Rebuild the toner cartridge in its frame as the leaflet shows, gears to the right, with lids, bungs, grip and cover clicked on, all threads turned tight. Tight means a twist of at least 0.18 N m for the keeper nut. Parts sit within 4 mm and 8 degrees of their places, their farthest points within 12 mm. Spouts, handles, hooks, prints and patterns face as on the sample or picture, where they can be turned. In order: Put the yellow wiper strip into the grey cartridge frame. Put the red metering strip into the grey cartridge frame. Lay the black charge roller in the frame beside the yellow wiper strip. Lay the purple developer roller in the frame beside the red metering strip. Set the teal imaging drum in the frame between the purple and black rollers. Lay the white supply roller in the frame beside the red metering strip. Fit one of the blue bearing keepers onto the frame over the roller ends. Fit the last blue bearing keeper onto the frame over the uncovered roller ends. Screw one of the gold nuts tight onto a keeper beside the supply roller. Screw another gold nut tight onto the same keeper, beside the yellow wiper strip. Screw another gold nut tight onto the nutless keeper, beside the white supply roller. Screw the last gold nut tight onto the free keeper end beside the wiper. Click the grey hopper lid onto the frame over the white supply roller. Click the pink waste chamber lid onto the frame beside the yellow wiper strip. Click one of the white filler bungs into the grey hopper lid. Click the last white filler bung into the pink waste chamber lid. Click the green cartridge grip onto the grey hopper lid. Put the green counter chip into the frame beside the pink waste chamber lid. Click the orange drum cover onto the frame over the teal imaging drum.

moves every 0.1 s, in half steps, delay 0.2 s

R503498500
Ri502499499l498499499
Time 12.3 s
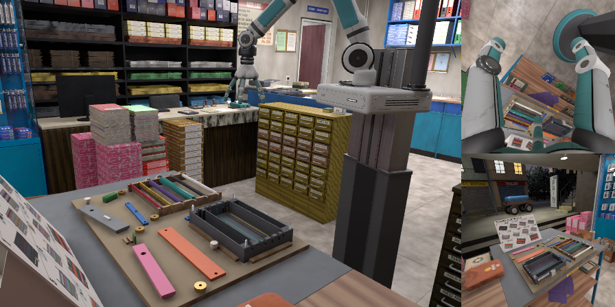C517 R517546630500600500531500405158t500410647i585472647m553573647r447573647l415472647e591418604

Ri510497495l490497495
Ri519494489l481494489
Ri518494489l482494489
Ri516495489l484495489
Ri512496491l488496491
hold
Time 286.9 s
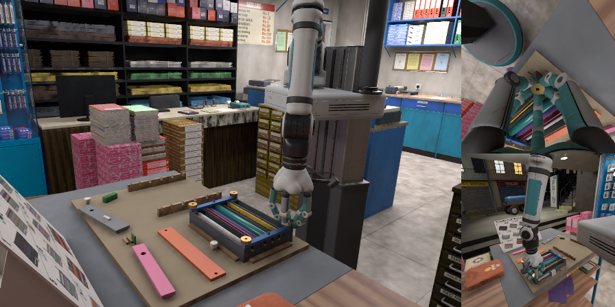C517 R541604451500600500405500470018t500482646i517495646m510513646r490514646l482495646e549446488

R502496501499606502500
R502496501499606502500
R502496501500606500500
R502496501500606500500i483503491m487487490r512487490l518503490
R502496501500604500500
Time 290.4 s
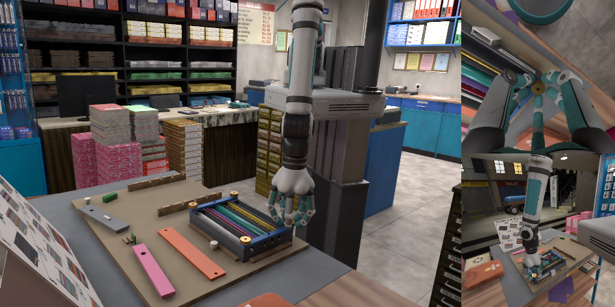C517 R541604451500600500542500409030t500477646i522492647m514518646r486519647l478493646e549446488

R500498503499394502500
R500498503500394500500
R502498501500394500500
R502498501500394500500
R500498503500394500500
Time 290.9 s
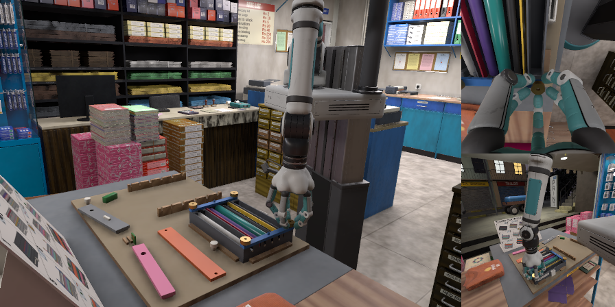C517 R541604451500600500599500485030t500477646i522492647m514518646r486519647l478493646e549446488

R500498503500396500500
R500498503500396500500
R502498501500394500500
R502498501500420500500
R500498503499464502500
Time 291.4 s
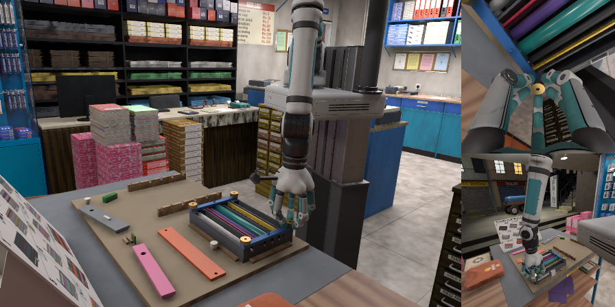C517 R541604451500600500568500573030t500477646i522492647m514518646r486519647l478493646e549446488

hold
R502498504500500500500
hold
Ri499501500
R500498503498502499500t500503501i496502500m498498501r502497500l503501501
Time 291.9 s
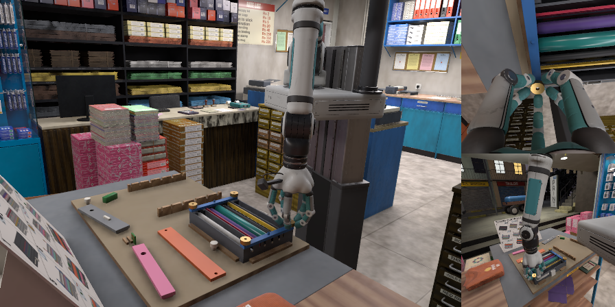C517 R541604451500600500538500593030t500477646i522492647m514518646r486519647l478493646e549446488

R500500503498506499500t500504501i495502500m497497501r503496500l504501501
R499500502500516500500t500505500i494502500m497496500r503496500l504501500
R500500500500528500500t500506500i494502500m496495500r503495500l506502500
R502500501500554500500t500501499i494502499m496495499r503495499l501500499
R500500503500582500500t500503498i494502497m497496497r503496497l505501497
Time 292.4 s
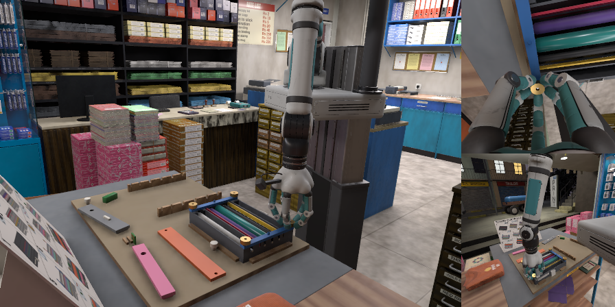C517 R541604451500600500545500589023t500481647i518494647m511516647r489516647l480494647e549446488

R500500503500600500500t500508495i487504492m493490492r507490493l512503493
R502500501500606500500t500513493i482506488m489486489r511486489l519506489
R502498501500606500500t500514493i481506488m489485489r511485489l519506489
R502498501500606500500t500513493
R500498503500606500500i481505489l518505490
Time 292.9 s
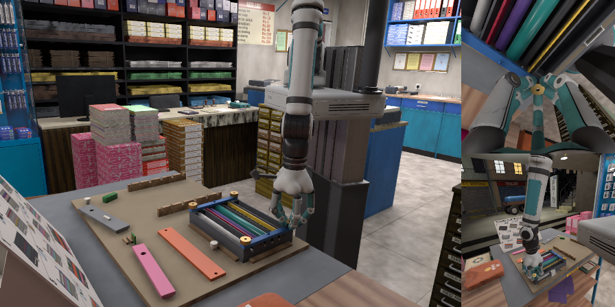C517 R541604451500600500596500528019t500482646i516495647m510514646r490514646l482494646e549446488

R500496503500606500500
R500496503500606500500
R499498502500606500500
R499496502500606500500
R500496503500606500500
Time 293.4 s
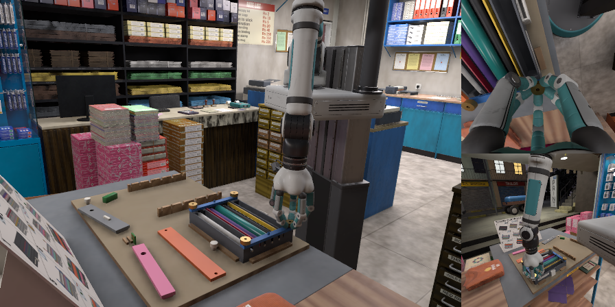C517 R541604451500600500577500436019t500483646i516496647m511514646r490514646l482495646e549446488

R500498503500606500500
R500496503500604500500i481504488m488486490
R500496503500604500500
R500496503500606500500
R499496502500606500500
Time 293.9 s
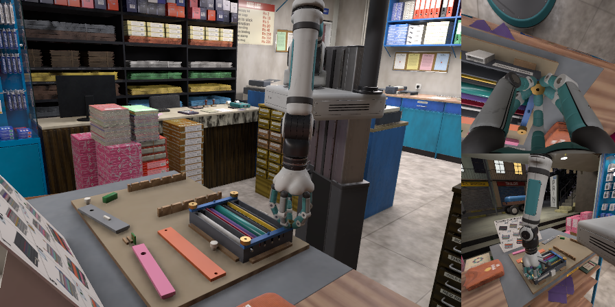C517 R541604451500600500490500400019t500483646i516495647m511514646r490515646l482495646e549446488

R499496502500606500500
R500496503499606502500
R500496503499606502500
R500496503500606500500
R500496503500606500500m487487490
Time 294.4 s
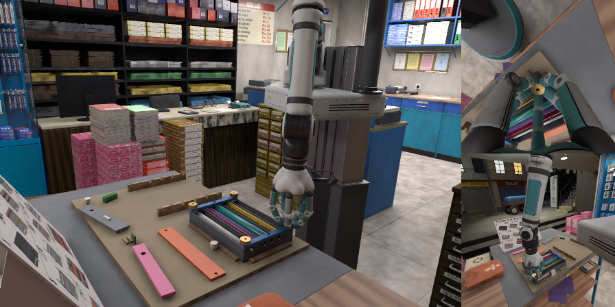C517 R541604451500600500412500453019t500483646i516495647m511514646r490514646l482494646e549446488

R500496503500606500500
R500496503500606500500
R500496503500606500500
R500496503499606502500
R500496503499606502500
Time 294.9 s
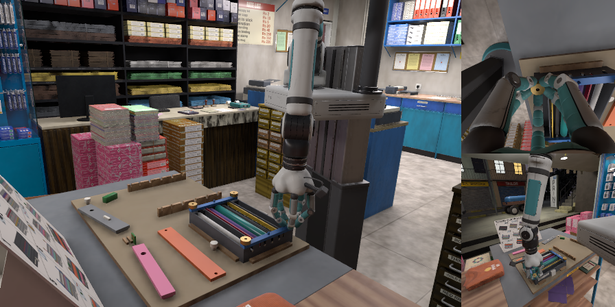C517 R541604451500600500412500547019t500483646i516495647m510514646r489514646l482494646e549447488

R500496503500606500500
R500496503500606500500
R502496501500592500500
R502496501500554500500
hold
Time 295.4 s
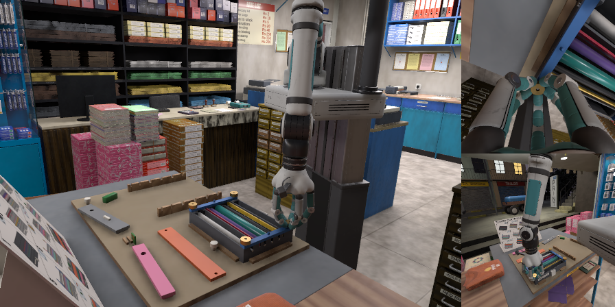C517 R541604451500600500489500599019t500483646i516495647m510514646r490515646l482494646e549447488

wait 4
R502494504
Rm486488489l518504490
hold
hold
R502494501499498502500t500508496i487503493m490492494r506490494l512502494
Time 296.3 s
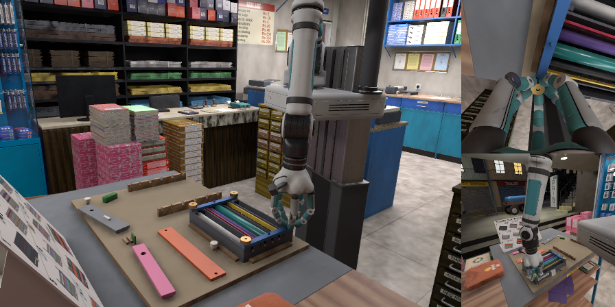C517 R541604451500600500504500600019t500483646i516494647m511513646r490515646l482495646e549446488

R502494501499492502500t500502499i497501499m498498499r501497499l503501499
R503494503500480500500t500499500i501500500m500501500r500501500l499500500
R503494503500464500500r500501500
R502494501500436500500t500500499m500500499r500501499l499500499
R502496501500410500500t500499499i500499499m501500499r500501499
R500498503500400500500t500496500i502498499m502502500r499502500l497499500
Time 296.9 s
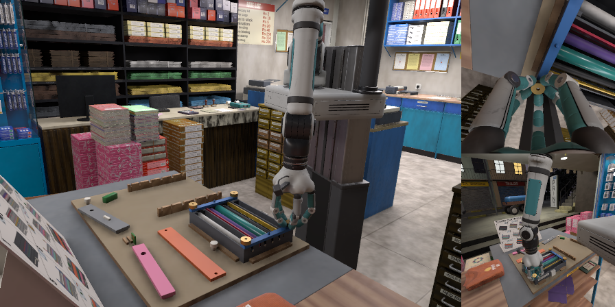C517 R541604451500600500489500599023t500481647i519495648m512515647r489516647l481494647e549446488

R500498503500398500500t500496500r499502499l498499500
R500498503500396500500t500498500i502499500m502502500
R500500503500396500500i502499500r499501500
R500500503500396500500m500501500
R502498501500396500500i501500500r499500501
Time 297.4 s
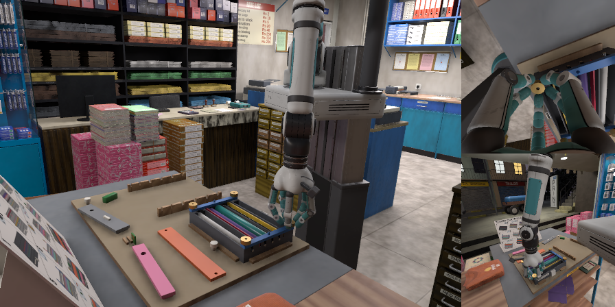C517 R541604451499600500421500561028t500477646i520493646m513517647r488518646l479494646e549446488

R502498501500396500500
R500498503500398500500
R500498503500398500500
R500498503500396500500
R500498503500396500500
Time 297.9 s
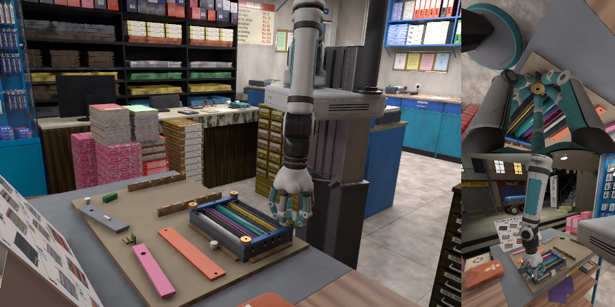C517 R541604451500600500408500461030t500477646i522493647m514518647r487519647l479494646e549446488

R500498503500396500500
R502498501500396500500
R502498501500396500500
R500498503500398500500
R500498503500404500500
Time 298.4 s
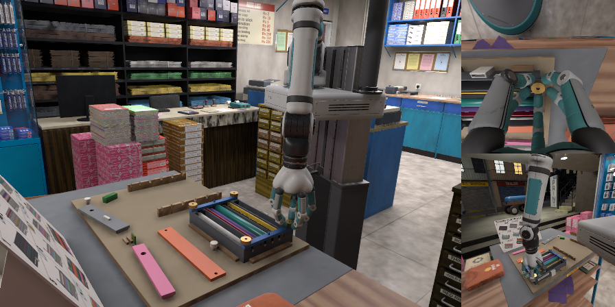C517 R541604451500600500479500402030t500477646i522493647m514518647r487519647l479494646e549446488

R500498503500438500500
hold
hold
hold
hold
